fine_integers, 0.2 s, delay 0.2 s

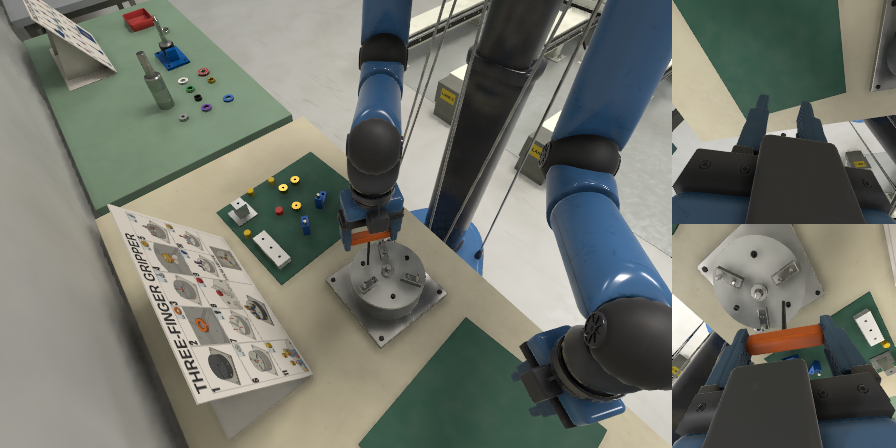R 454 87 207, 0 0 -100, 86 -50 0, 79. L 490 426 223, 0 0 -100, -48 -88 0, 35. Base. Camera 730 321 763, -37 -44 -82, -72 69 -5
45415,8660,20723,-27213,-15664,-26,7872,48952,42578,22318,30417,-7823,20,3454,0,0,0

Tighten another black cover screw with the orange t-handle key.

46092,13636,22817,-24835,-19205,-70,6866,48963,42606,22296,30414,-7822,21,3454,0,-8,-2
